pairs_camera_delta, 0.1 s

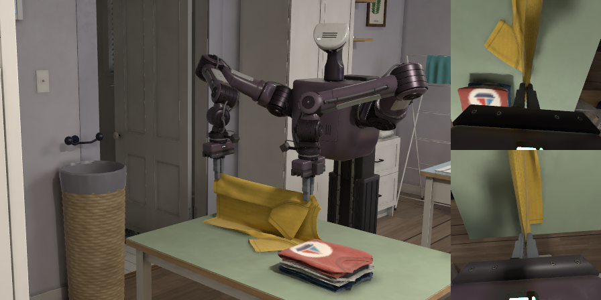R -23 89 2163, 1 98 21, -70 15 -70, 4. L 253 143 1898, 1 98 21, 70 -16 69, 4. Base. Camera 1455, 1 -98 -19

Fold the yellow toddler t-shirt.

R: position x=-8 y=+13 z=-4 rotation rx=+1.7 ry=+0.3 rz=-1.4 grip=-1 | L: position x=-8 y=+13 z=-5 rotation rx=+1.7 ry=-0.2 rz=-1.5 grip=+1 | base forward=+0 left=+0 turn_left=+0.0
